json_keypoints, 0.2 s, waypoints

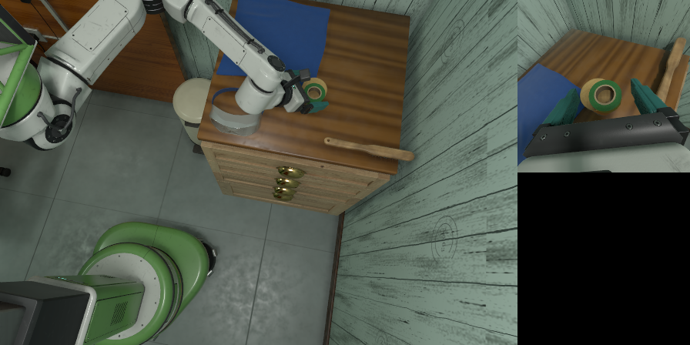R 621 -562 131, 50 -65 -58, -79 -61 -1, 94. Camera 119 -500 987, 27 5 -96, 19 -98 0
{"arm": {"points": [561.1, -484.7, 199.9, 666.1, -527.9, 131.0, 575.8, -596.8, 130.3]}}

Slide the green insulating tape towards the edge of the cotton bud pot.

{"arm": {"points": [548.8, -467.8, 224.4, 653.8, -510.9, 155.6, 563.6, -579.9, 154.9]}}
